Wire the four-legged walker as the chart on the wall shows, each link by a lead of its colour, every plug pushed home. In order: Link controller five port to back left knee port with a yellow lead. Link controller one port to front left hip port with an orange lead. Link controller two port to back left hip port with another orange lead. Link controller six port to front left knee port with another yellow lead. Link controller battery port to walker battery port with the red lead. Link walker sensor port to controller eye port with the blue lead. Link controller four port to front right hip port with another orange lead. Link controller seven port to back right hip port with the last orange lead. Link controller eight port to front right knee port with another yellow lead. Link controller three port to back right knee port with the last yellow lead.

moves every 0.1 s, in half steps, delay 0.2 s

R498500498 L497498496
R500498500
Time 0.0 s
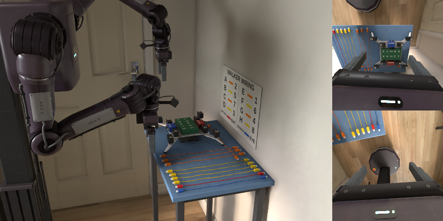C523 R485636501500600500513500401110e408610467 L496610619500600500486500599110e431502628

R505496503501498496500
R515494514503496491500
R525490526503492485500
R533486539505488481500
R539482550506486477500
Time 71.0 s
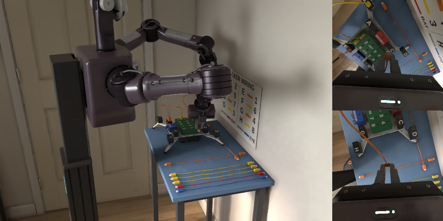C523 R536656583496590544600500508012e538570483 L549646632495600492589500455012e480559655

R494486603506494499500 L486494523483468505500
R494486603506494501500 L486500523483468505500
R494488603506494501500 L486508523482470503500
R493492601506494499500 L486518525482470501500
R493498597504494499500e489506589 L488528524480470502500
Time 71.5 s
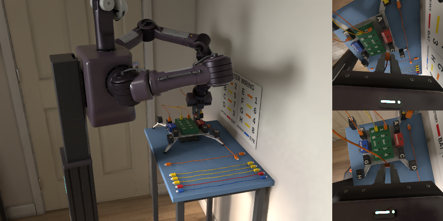C523 R535652612492587548599501515012e541571509 L546646639496596474599500484012e474563663

R492520583504494501500 L488544526480472500500
R491544565506494501500 L490560526479474498500
R492562544506496499500 L490570524479476498500
R493566530506496499500 L491568520481478497500
R495556519 L493556516485484497500
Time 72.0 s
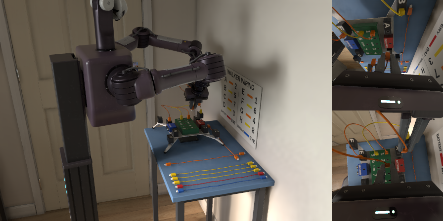C523 R533659636489585551598501521012e538578529 L543658647505589455599500511012e465576673

R496538511502498500500 L496540511489490498500
R496518503 L497520505496494499500
hold
hold
R497498496
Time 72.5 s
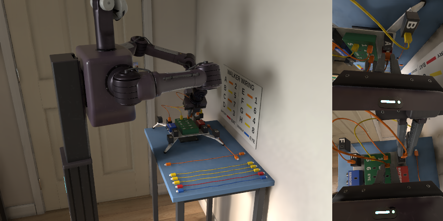C523 R532670641488584553597500523012e537584533 L542670651512584447597501522012e462584676

hold
L497498496
R498500498 L497500496
R497504496 L497502494
R495508495e499502506 L497506494
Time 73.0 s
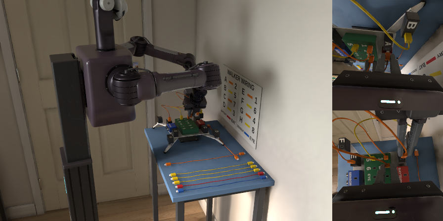C523 R532670641488584553597500523012e537584533 L542670651512584447597501522012e462584676

R495510495e499506506 L497508494
R495510497e497508507 L497510494
R497512496e497508507 L497512494
R500512498502502500500 L499512496
R500514498 L499514496
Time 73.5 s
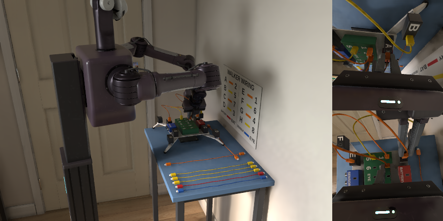C523 R531673641488584553597500523012e537585533 L542673651512584447597500522012e462585676

R498518498 L499516496498500500500
R498518498 L499516496
R500514498 L499512494500500500500
hold
hold
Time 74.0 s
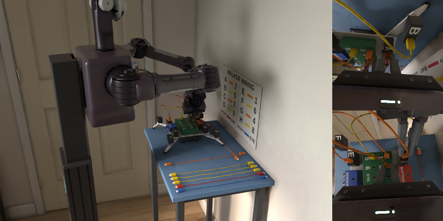C523 R531674640488583554598499522012e537587533 L542674651512584446597500523012e463586675

R498516498
R498518498
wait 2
R500508498 L497504496
R500498498 L497498496
L497496496
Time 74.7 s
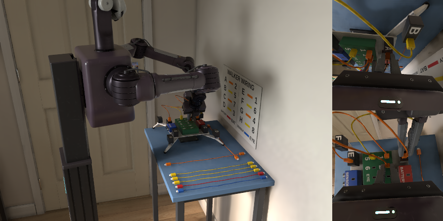C523 R532674641488583554598500522012e537587533 L542674651512584447597500523012e463586675

hold
hold
R500496498500500500500
R500496498500500500515 L497496496500500500514
R500496498500500500507 L497496496500500500507
hold
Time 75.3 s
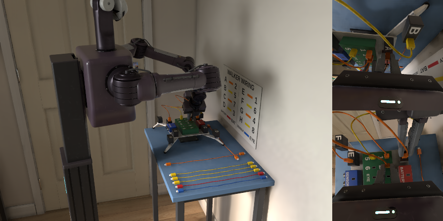C523 R532674641487584553597500523012e537587533 L542674651512584447597500523012e462586676

hold
hold
hold
R497500496
R497500496
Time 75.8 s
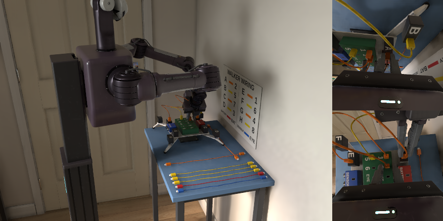C523 R532674641487584553597500523019e537586533 L542674651512584447597500523018e462586676

R499498496 L498498500
R500486490 L497486505
R503472481 L494470513
R506450466 L490450526
R508430454e514456453 L490432536502502502500
